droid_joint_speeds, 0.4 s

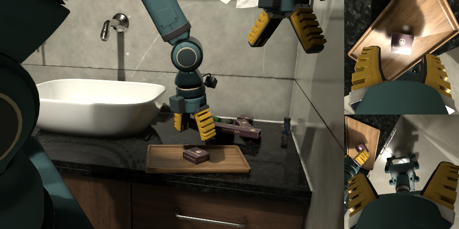R joints -16 32 4 88 -23 69 29, 568 -70 1102, 0 0 -100, 0 -100 0, 87. L joints -15 41 -14 113 -36 22 45, 539 148 883, 17 3 -99, 14 -99 -1, 63. Torso joints 99. Camera 80 -479 1154, 51 81 -28, 85 -53 2

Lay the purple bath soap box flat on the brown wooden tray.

[0.00, 0.00, 0.00, 0.00, 0.00, 0.00, 0.00, 0.00, -0.09, -0.36, 0.06, 0.17, 0.04, 0.23, -0.01, 0.29, 0.001]
